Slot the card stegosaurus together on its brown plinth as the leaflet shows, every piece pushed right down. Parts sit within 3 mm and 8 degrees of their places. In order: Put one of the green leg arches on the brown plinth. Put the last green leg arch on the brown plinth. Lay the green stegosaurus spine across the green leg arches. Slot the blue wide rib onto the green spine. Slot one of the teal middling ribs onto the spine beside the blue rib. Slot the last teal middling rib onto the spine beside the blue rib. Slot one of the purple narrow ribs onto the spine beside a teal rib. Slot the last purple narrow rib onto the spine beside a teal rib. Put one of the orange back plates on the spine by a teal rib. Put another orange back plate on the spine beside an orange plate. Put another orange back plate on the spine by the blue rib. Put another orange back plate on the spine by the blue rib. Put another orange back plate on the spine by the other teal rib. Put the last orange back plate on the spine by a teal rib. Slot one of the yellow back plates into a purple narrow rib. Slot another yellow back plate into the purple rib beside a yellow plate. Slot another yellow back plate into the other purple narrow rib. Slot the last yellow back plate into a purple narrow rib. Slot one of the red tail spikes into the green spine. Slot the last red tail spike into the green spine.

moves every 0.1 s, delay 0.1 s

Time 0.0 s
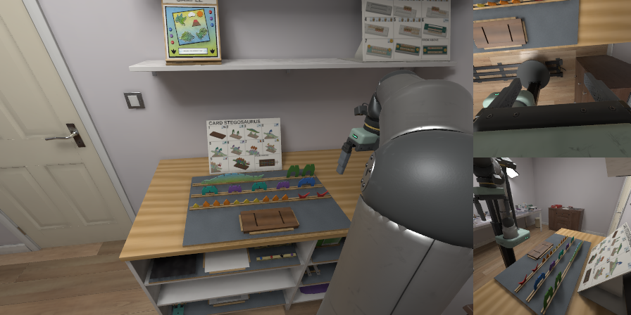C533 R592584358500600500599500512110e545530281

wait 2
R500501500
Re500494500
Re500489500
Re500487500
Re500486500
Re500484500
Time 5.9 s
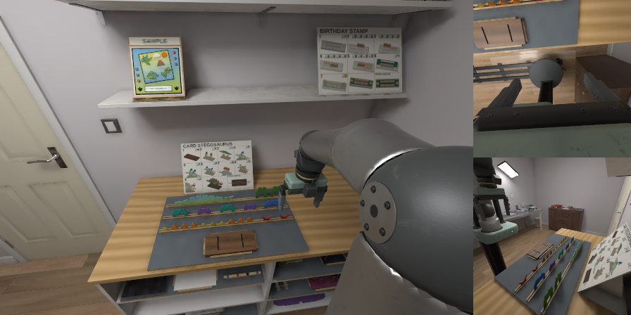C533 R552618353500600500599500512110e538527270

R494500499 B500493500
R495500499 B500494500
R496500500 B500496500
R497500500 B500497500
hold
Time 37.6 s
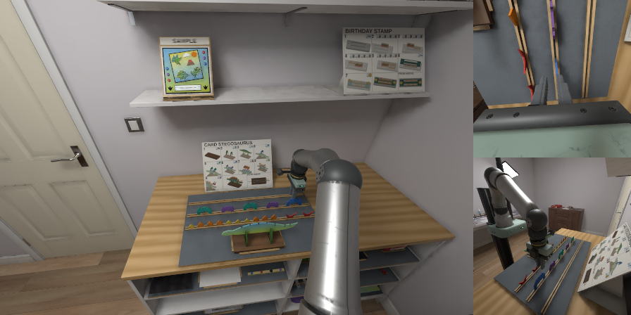C533 R575673420500600500489500599015e565577339

R503510504500499500500
hold
hold
R500500500
hold
R500503500
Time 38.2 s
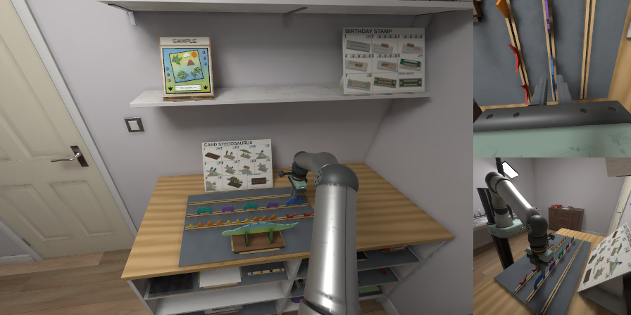C533 R576676422500600500488500599015e566580340

R499508500
R499513501
R500516501
R500515500
R499511500
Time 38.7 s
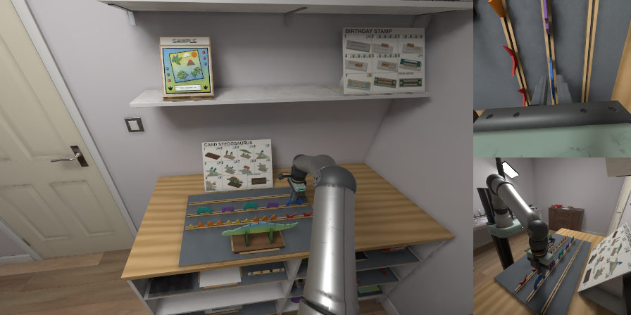C533 R576682422500600500488500599015e566583341

R499507500
R500503500
R500500500500500500485
R500500500
R500500500
hold
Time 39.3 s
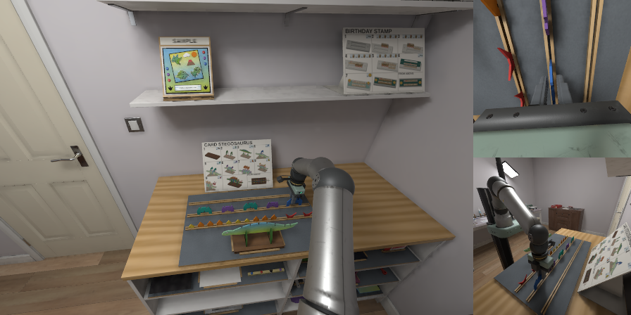C533 R576684422500600500488500599015e566584342

hold
hold
R500495500
R500485500
R497475497501503500500
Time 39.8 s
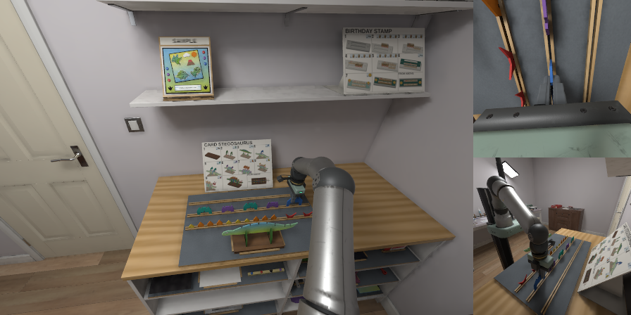C533 R576681422500600500488500599003e566583341

R489469490500511500500
R481466482500519500500
R475469477500525500500
R472472475499528500500
R470474474499529500500
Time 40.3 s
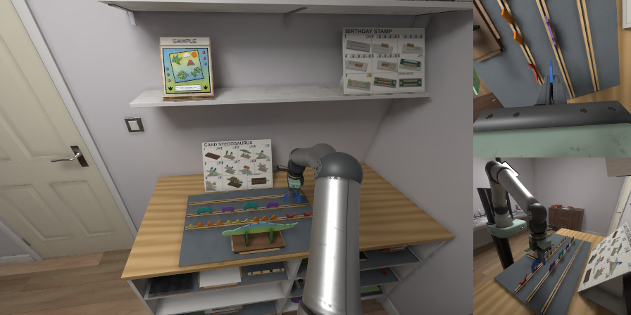C533 R565664412500600501526499597003e558563332

R469476472499529500500
R468477471499529500500
R468479471500529500500
R467481470500529500500
R466483468499529501500
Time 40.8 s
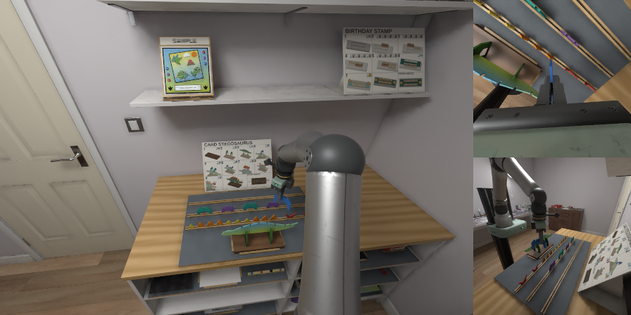C533 R547652396501600501574499568003e544547317

R464486468499529501500
R464491468499528500500
R464500468499528500500
R469510472500525500500
R479519480500518500500
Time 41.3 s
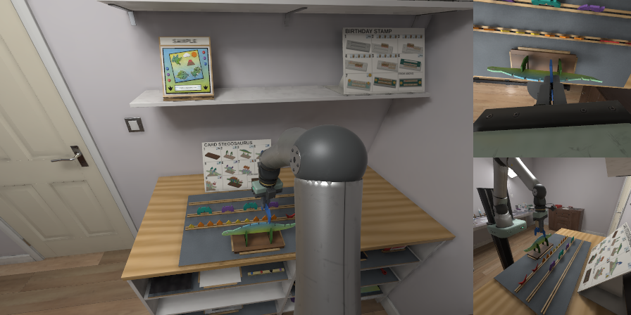C533 R528650378501600500598499521003e533538305

R488523489500510500500
R495520496
R499512499500501501500
R500505500
hold
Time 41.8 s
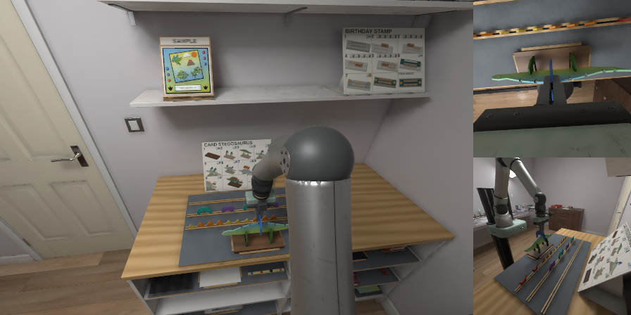C533 R525658375500600500599500511003e531540307

hold
hold
R500502501500500499500
R500504501500499499500
R499505501
R500504501500500500500
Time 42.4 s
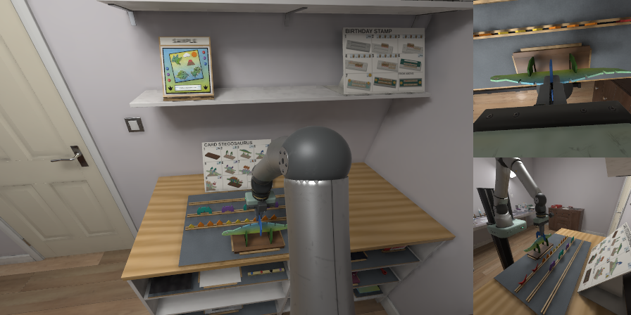C533 R525660376501600500599499512003e531540308

R500504500
R500505500
R500505500
R500505500
R500505500
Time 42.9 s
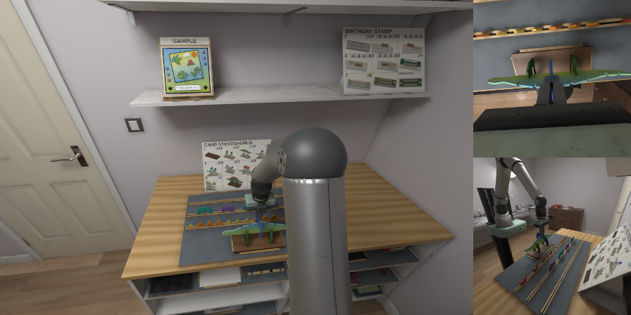C533 R525662376501600500599499512003e531541310

R500505500
R500504500
R500504500
R500505500
R500505500
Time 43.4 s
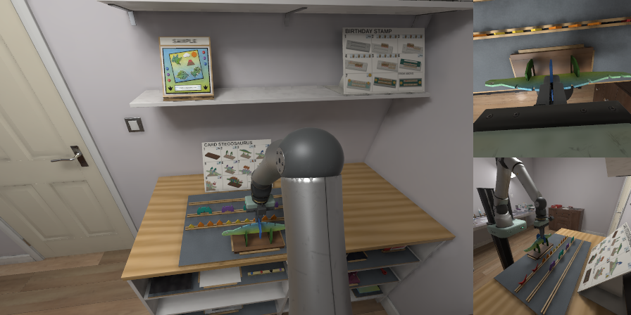C533 R525665376501600500599499512003e531542312

R500504499
hold
R500502500
hold
hold
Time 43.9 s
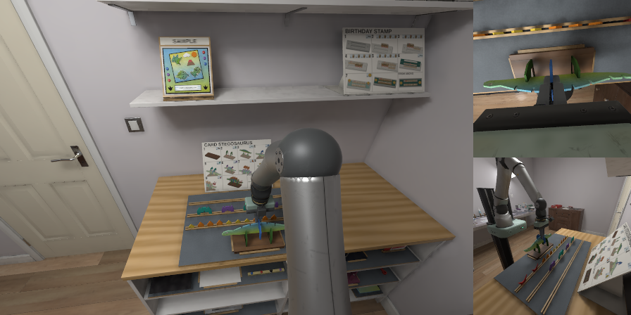C533 R525666376501600500599499512003e530543312

R500500500
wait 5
R500500500500500500512
hold
hold
hold
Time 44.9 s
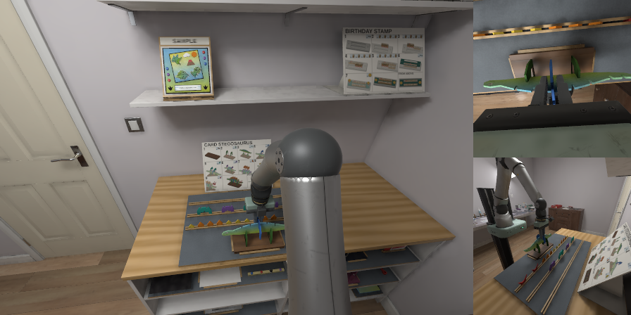C533 R525666376501600500599499512015e530543312

R500494500
R500482500
R491479504500495500500
R476486511500487500500
R465496517500479500500
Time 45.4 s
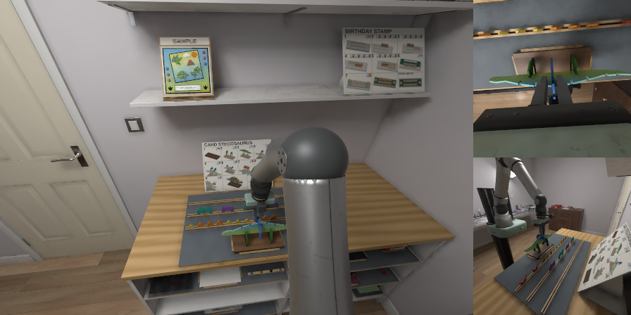C533 R522659377500600501598499518015e529541310

R461502518500474500500
R461506518500472500500
R461508518500472500500
R461508519500472500500
R461509519500471500500
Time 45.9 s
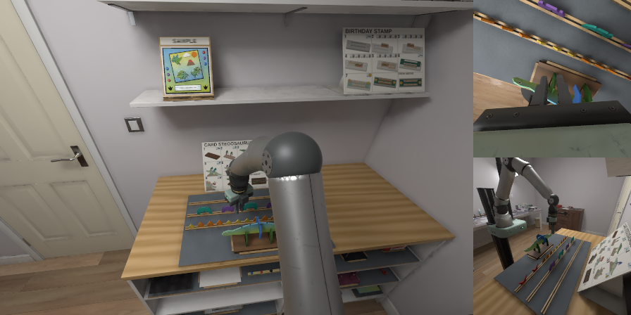C533 R500661387501600500577499563015e524549320

R460510519500471500500
R460510518500472500500
R460511518500472501500
R460512519500471501500
R460513519500472500500
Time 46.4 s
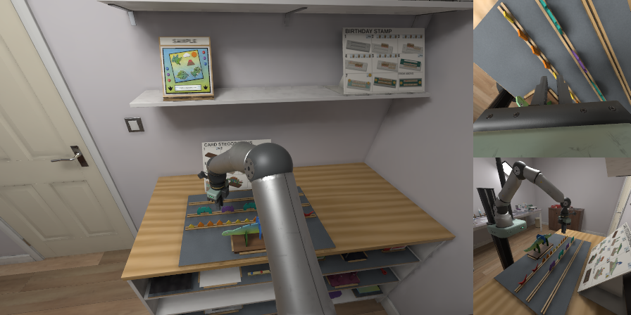C533 R478667397500600500532500595015e516563332

R460514519501472500500
R463515517501476501500
R470515514500484500500
R479514510500492500500
R489512505
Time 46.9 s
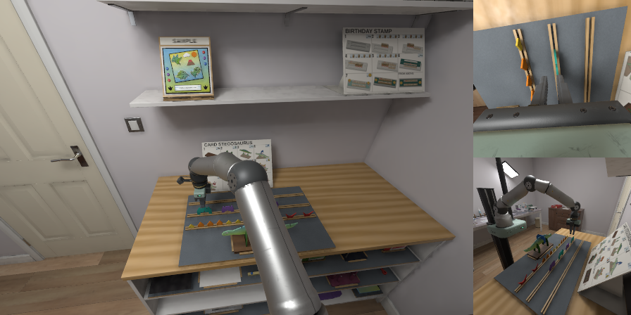C533 R458675406501600499489501599015e507581340

R496508502501499501500
hold
hold
hold
R500506500
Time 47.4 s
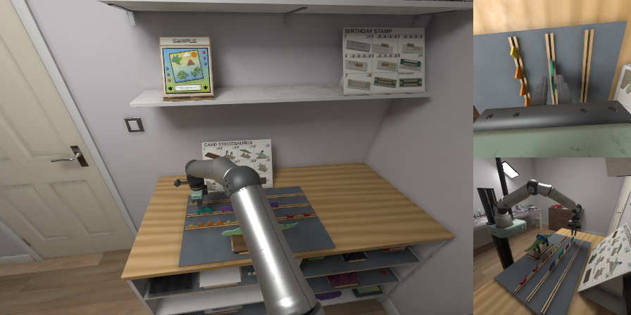C533 R457678407500600500488500599015e506582341

R500511500
R500515500
R501516500
R501513500
R500508500
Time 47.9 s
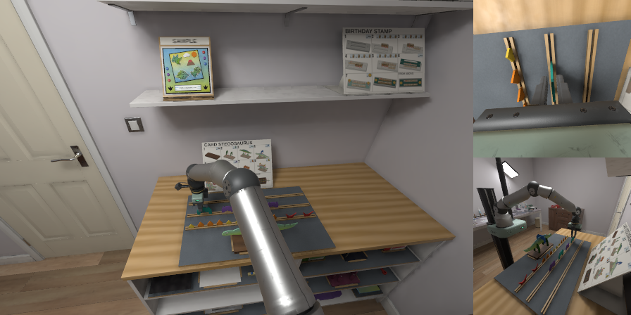C533 R457684407500600500488500599015e505586342

hold
R500501500500500499485
hold
hold
hold
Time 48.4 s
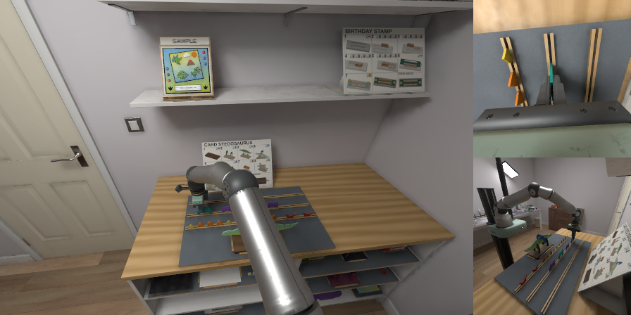C533 R457686407501600500488500599003e505587342

R500498500
R500488500
R502477499500502500500
R509469495500509500500
R517465491499517500500
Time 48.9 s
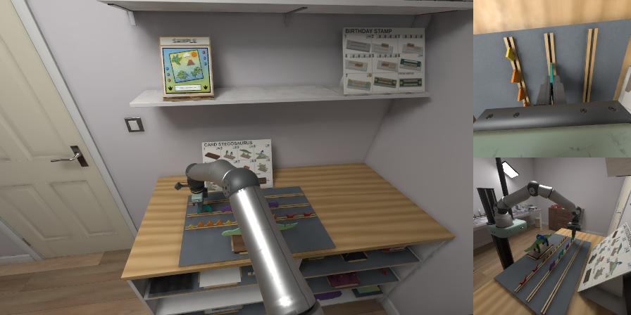C533 R457679407501600500491500600003e507580340

R524467487499523500500
R529471483500527500500
R533474481500529500500
R536476480500529500500
R537479480499528500500
